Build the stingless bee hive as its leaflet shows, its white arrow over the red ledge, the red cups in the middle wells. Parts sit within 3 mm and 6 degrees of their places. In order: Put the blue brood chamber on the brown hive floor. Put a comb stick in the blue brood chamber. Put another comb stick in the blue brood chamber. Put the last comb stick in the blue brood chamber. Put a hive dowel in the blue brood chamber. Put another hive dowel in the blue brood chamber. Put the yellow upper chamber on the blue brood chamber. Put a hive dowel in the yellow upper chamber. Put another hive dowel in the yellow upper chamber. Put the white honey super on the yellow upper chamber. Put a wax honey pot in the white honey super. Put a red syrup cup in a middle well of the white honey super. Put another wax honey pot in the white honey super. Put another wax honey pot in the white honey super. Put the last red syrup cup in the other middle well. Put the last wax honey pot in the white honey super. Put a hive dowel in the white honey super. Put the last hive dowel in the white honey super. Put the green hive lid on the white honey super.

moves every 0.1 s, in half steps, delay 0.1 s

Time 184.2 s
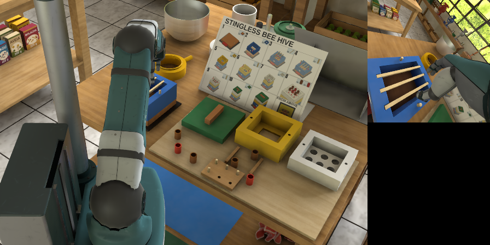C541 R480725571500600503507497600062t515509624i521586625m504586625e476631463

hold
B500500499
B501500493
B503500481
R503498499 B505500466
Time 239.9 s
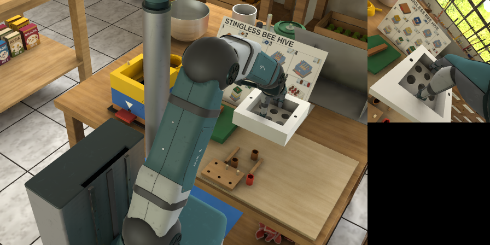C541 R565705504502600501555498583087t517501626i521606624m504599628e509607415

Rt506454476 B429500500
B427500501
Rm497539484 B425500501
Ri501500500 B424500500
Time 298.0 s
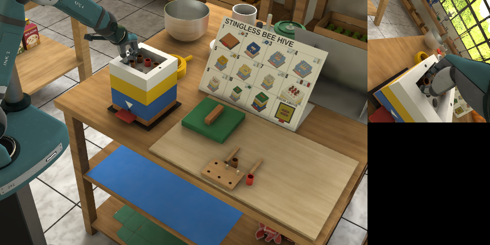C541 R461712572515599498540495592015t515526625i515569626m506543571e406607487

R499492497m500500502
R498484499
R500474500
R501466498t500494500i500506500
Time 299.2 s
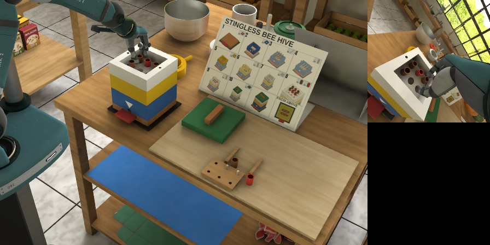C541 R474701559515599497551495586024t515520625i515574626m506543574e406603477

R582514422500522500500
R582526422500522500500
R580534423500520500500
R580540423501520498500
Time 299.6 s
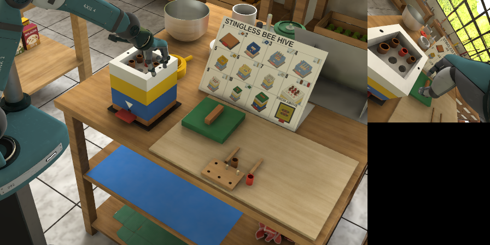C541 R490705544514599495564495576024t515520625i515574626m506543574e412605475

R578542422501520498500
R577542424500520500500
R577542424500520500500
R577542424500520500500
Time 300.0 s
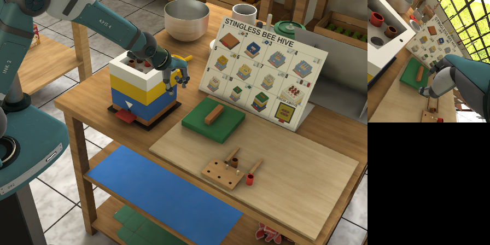C541 R506713529513599493575495566024t515520625i515574626m506543574e422609474

R577542424499518497500
R577542424499518497500
R577542424501518498500
R577542424500518500500
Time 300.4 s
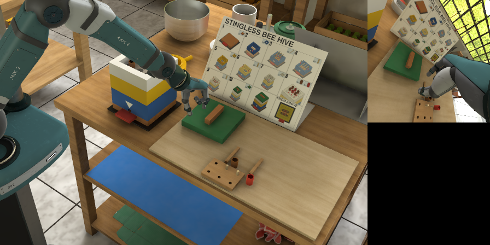C541 R522722514512599491583495555024t515520625i515574626m506543574e433615472

R575542423500518500500
R574542425501516498500
R574542425499516497500
R576540426499514497500
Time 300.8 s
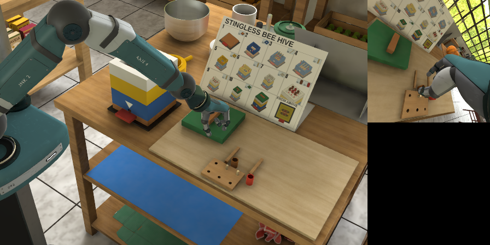C541 R537731500511599490589495545024t515520625i515574626m506543574e444625468

R573540427500514500500
R569538431500514500500
R562536437501512498500
R552532447501510498500
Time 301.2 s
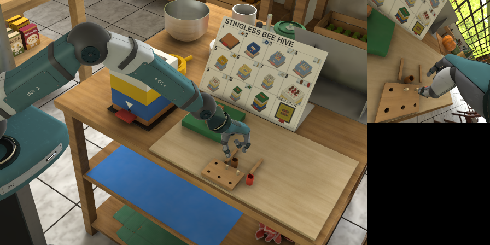C541 R552739485509599489593495535024t515520625i515574626m506543574e453636464

R542528458501508498500
R530526470
R519522480499502497500
R510514489
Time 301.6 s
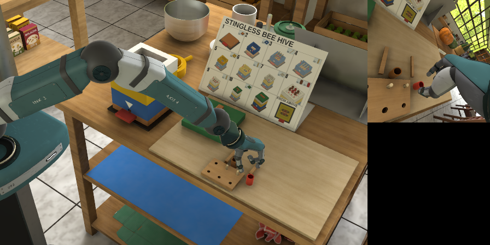C541 R560745478509599488595495531024t515520625i515574626m506543574e458643461

R503506495
R499502497500500500500
hold
R500500500
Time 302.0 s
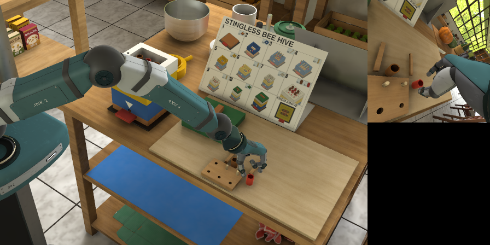C541 R560746477510599488595494530024t515520625i515574626m506543574e458644461

R500504500
R500512500
R500520500
R500522500501500503500
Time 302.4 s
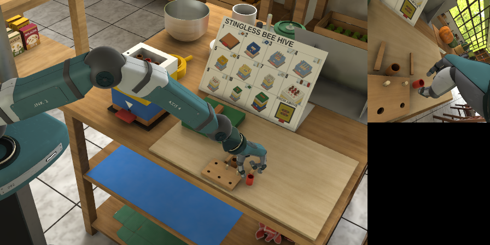C541 R560749477510599488595495530024t515520625i515574626m506543574e459645461

R500520500
R500516500500500500500
R500512500
R500506500
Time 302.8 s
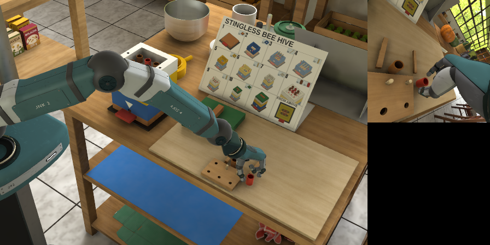C541 R561752477509599488595495530024t515520625i515574626m506543574e460648461

hold
hold
Rt500507500i500494500
hold
Rt500507500i500494500
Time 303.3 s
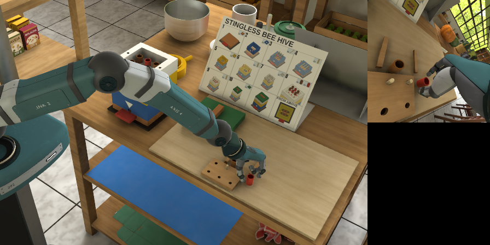C541 R561752477509599488595495530020t515523625i515572626m506543574e460648461

Rt500506500i500494500
Rt500505500i500494500
Rt500505500i500494500
Rt500505500i500494500
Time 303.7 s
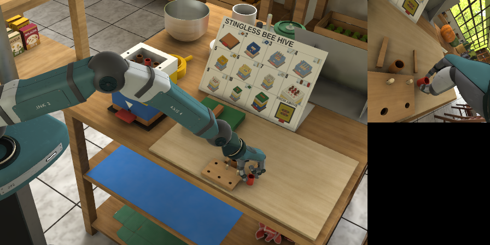C541 R561752477509599488595495530009t515530625i515565626m506543574e460648461

Rt500503499i500496499
Rt500507497i501493497m500500498
Rt501509497i502491497m500500497
Rt501510497m500500497
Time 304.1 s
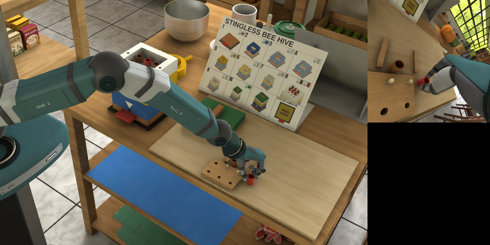C541 R561752477509599488595495530008t515530624i515563625m506543573e460648461

Rm500500497
Rm500500497
Rm500500497
hold
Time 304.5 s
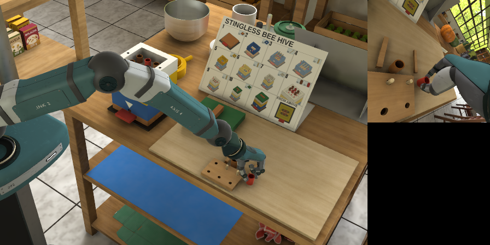C541 R561752477509599488595495530007t515531624i516563626m507543569e460648461

R500496500m500500497
R500490500
R497482501
R496472503m500500497
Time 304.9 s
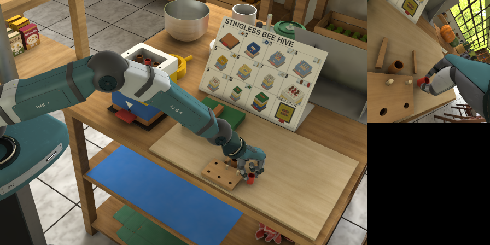C541 R560751477509599488595495530007t515531624i516563626m507543566e459647461

R488460510500498500500
R479448521500496500500
R462444537500494500500m500501499
R446446552500490500500
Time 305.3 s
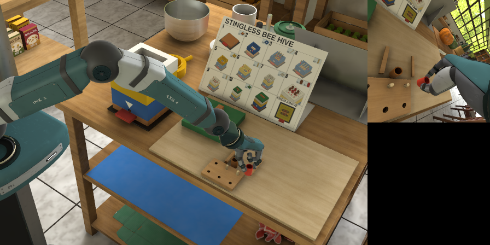C541 R556741481510599489594494533007t515531624i516563626m507544563e455638463

R435452562499488502500
R429454568499486502500
R428454572499486502500
R428454572502486501500
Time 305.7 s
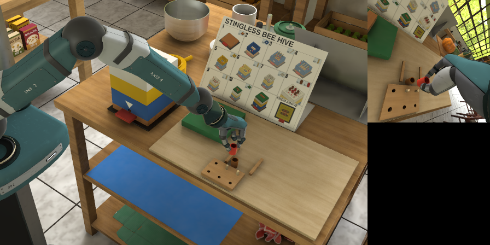C541 R542731494511599489591495542008t515531624i516563626m507544563e445625467

R428454574502486501500
R428454574499484502500
R427454573499482502500
R427454573499482502500
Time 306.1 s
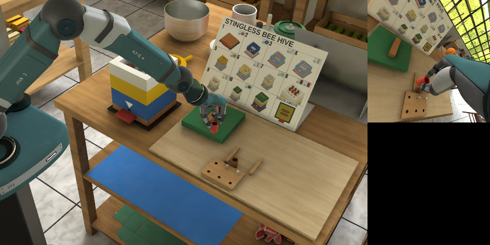C541 R528722509512599490585495552008t515531624i516563626m507544563e434616471

R427454573502484501500
R427454573502482501500
R427454573499482502500
R427454573499482502500
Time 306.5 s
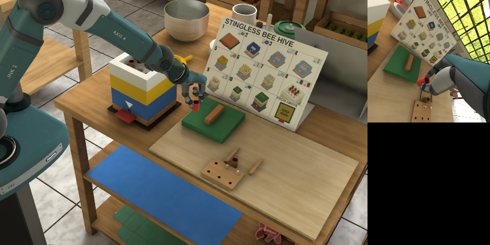C541 R513712523513599492578495562008t515531624i516563626m507544563e423609473

R428454576499482502500
R426456575500480500500
R426456575500480500500
R427454573502480501500
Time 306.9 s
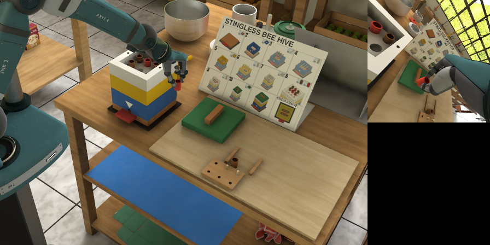C541 R498703538514599494569495572008t515531624i516563626m507544563e413605474

R424460574501480503500
R422472578499480502500
R423484576500480500500t502508498m500501500
R427492573502480501500
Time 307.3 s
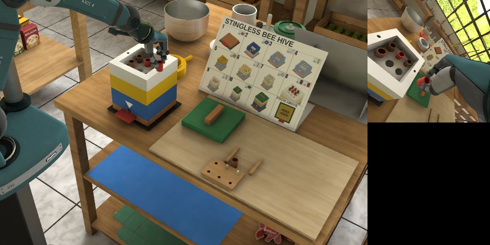C541 R483697552515599496558495581008t515531624i516563626m507544563e407603475

R433498565502482501500
R442504556500486500500
R454512544500488500500
R466524533500492500500
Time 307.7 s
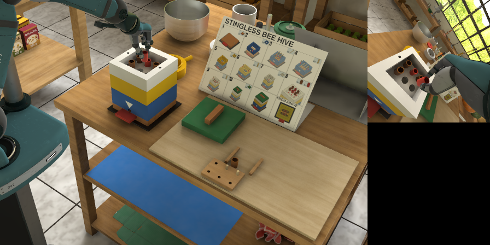C541 R472697564515599497548495587008t516531624i516563626m507545563e404603478

R479536521500496500500
R488546510
R496544505500500500500
R497534501
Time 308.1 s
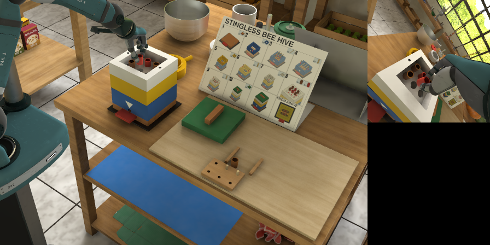C541 R469706566515599498547495588008t516531624i516563626m507545563e406605482

R498520499
hold
R500502500
hold
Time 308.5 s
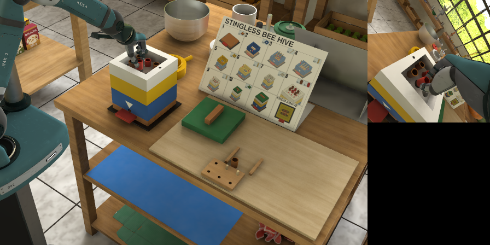C541 R469709566515599498547495588008t516531624i516563626m507545563e407606483

R500500500500500500500
R500500500500498500500
R501504498499496497500
R501506498499496497500
R501508498
R500510500
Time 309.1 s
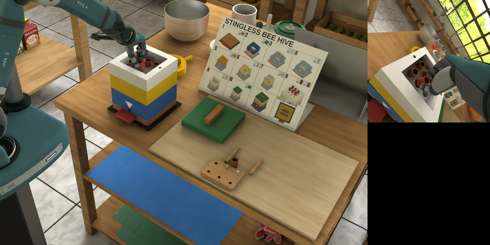C541 R469709566516599497545495589008t516531624i516563626m507545563e408606484

R500510500
R500510500
R498510499
R498508499
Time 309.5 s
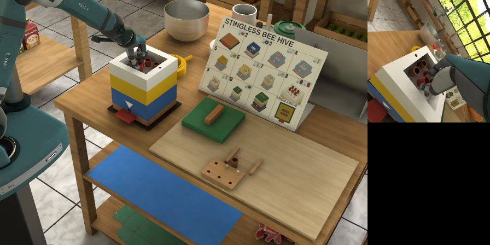C541 R469712566516599497545495589008t516531624i516563626m507545563e408607485

hold
hold
Rt500508498i501491497
hold
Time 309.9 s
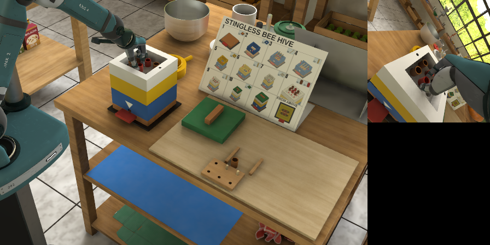C541 R469712566516599497545495589008t516531624i516563625m507545563e408607485

Rt500504499i500495499
Rt500501500i500501500
Rt500498500i500503500
Rt500496500i500504500
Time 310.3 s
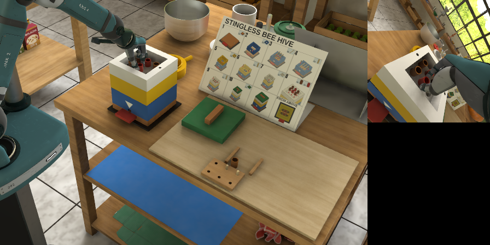C541 R469712566516599497545495589010t516530624i516565625m507545563e408607485

hold
Rm500499502
Rm500499505
Rt500499500m500498507
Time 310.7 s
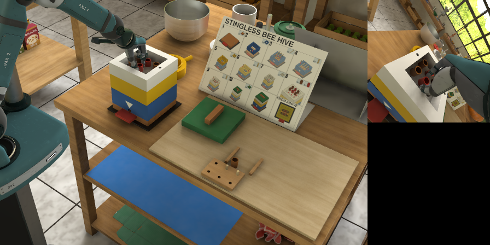C541 R469712566516599497545495589014t516527624i516568626m507544565e408607485

Rt499499500m500499507
R501500498m500500506
R499500497
hold
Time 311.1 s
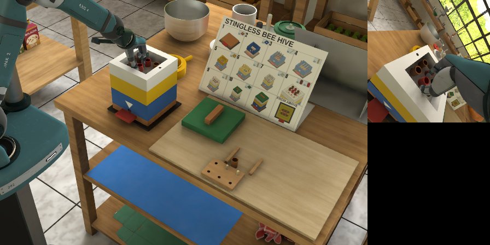C541 R469712566516599497545495589015t515526624i516568626m507543573e408607485

R499496497m499500501
R499492497
R499484497
R500474500m500500501
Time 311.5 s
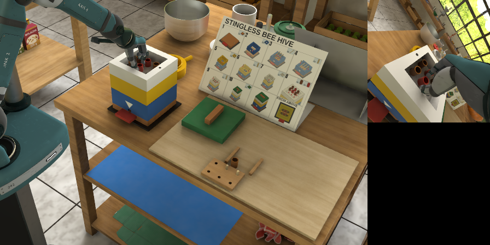C541 R469711566516599497545495589015t515526624i516568626m506543574e408606484

R503466499t500493500i499506500
R504460495500500500500
R512462488500504500500
R523470480500506500500t500498500i500502500
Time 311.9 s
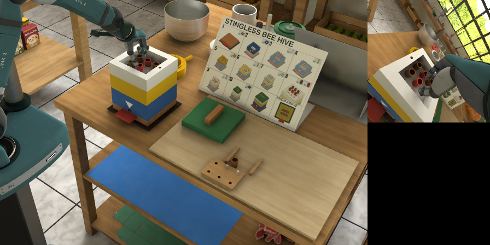C541 R470703565516599497546495589024t515520624i515573626m506543574e406604481

R539482466502512501500
R554492453501518503500
R567500439503522504500
R577508433503526504500
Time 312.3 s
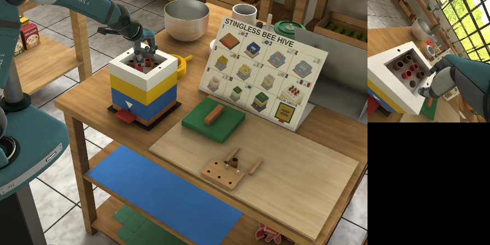C541 R480701556514599497556495583025t515519624i515574626m506543574e408604478

R579520429505530504500
R579534429506532505500
R579544429506532505500
R579548429507532503500
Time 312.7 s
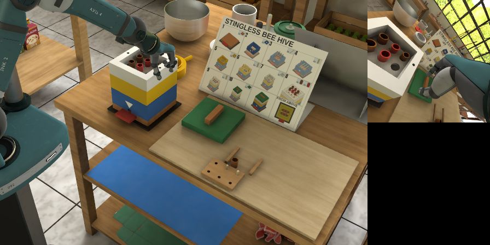C541 R495707543509600498573494569025t515519624i515574626m506543574e415606476

R577548428509532504500
R576548430509532504500
R576548430509532504500
R576550430509532504500
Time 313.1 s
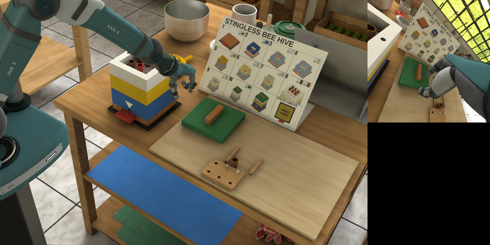C541 R511717529505600503586494550025t515519624i515574626m506543574e425611476

R577548428509530504500
R575550428510530503500
R574550429510530503500
R573548431508528502500
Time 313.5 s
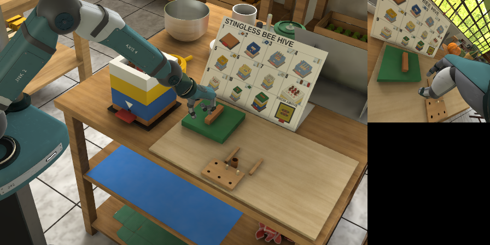C541 R526728516503600509595494530025t515519624i515574626m506543574e437619474

R573548431506524501500
R572548430506522501500
R567544435504520500500
R559540442504516500500
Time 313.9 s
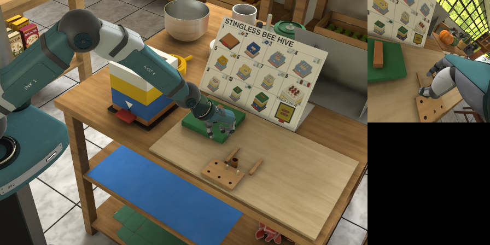C541 R541737503503599513599495513025t515519624i515574626m506543574e447629470

R550536453503512499500
R538532463501510498500
R527528471501506498500
R518522482500504500500
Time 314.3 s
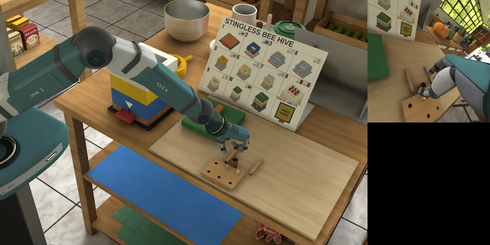C541 R549744495504599514600495506025t515519624i515574626m506543574e453637467

R510514489
R504506495
hold
hold
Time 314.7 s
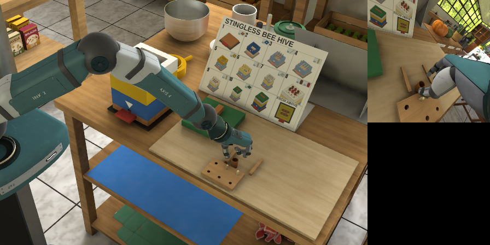C541 R550746494504599514600495505025t515519624i515574626m506543574e454639467

R498508499
R498516499
R498522499
R498524499501500498500
R500520500
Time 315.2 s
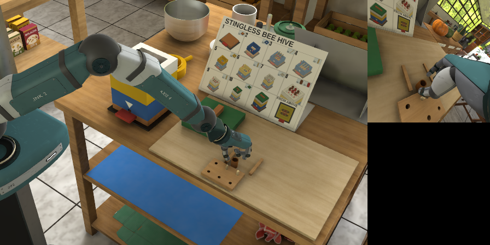C541 R550750494504599514600495505025t515519624i515574626m506543574e456641467

R500514500
R500508500
hold
hold
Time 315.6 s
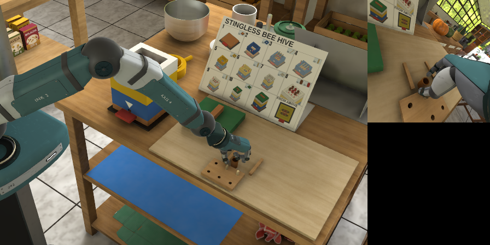C541 R550752494505599514600494505025t515519624i515574626m506543574e456642467

Rt500506500i500494500
hold
Ri500494500
Rt500505500i500494500
